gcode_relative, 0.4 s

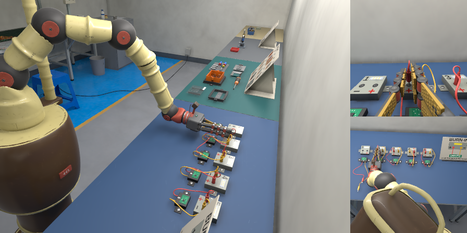R 741 422 63, 99 1 -10, 2 -100 2, 11. Base. Camera 846 -488 639, -31 81 -50, 92 39 5

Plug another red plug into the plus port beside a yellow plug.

G91 G1 X-0.9 Y0.2 Z-4.2 A0.0 B0.0 C0.0 S0.1
